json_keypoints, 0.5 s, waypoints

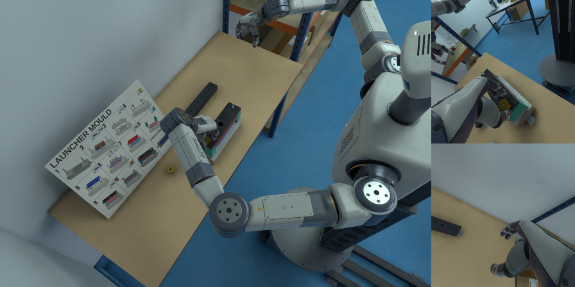R 569 -361 242, 0 0 -100, 91 -42 0, 67, tips 15 6 124, 24 88 125, 7 88 125, -10 40 66, -21 39 60. L 561 87 138, 1 0 -100, 46 89 0, 20, tips 16 -29 124, 24 -63 125, 5 -65 125, -10 -43 56, -22 -42 51. Base. Camera 324 591 1045, 19 -48 -86, -93 -37 0
{"right": {"points": [569.4, -360.6, 362.3, 529.7, -342.6, 242.3, 608.7, -378.8, 242.2], "thumb": [15.0, 5.9, 124.4], "index": [24.1, 87.7, 125.2], "middle": [6.5, 87.7, 125.5], "ring": [-9.6, 40.2, 65.8], "little": [-20.9, 38.7, 59.7]}, "left": {"points": [560.4, 88.0, 258.3, 570.7, 105.1, 138.3, 552.2, 69.8, 138.3], "thumb": [15.8, -29.2, 123.9], "index": [24.2, -63.2, 124.9], "middle": [5.4, -64.9, 125.0], "ring": [-10.0, -43.2, 55.6], "little": [-22.0, -42.1, 51.0]}, "base": [0.0, 0.0, 0.000]}

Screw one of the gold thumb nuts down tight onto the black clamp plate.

{"right": {"points": [569.6, -360.5, 362.2, 529.9, -342.6, 242.3, 608.8, -378.7, 242.2], "thumb": [15.0, 6.0, 124.4], "index": [24.1, 87.8, 125.1], "ring": [-9.7, 40.2, 65.7], "little": [-20.6, 38.7, 59.8]}, "left": {"points": [562.4, 85.7, 260.3, 576.3, 111.4, 140.5, 549.8, 60.8, 140.1], "thumb": [15.4, -18.9, 124.2], "index": [24.5, -73.6, 125.3], "middle": [5.5, -74.8, 125.3], "ring": [-10.0, -42.2, 57.6], "little": [-22.0, -42.1, 54.0]}, "base": [0.1, 0.0, 0.000]}
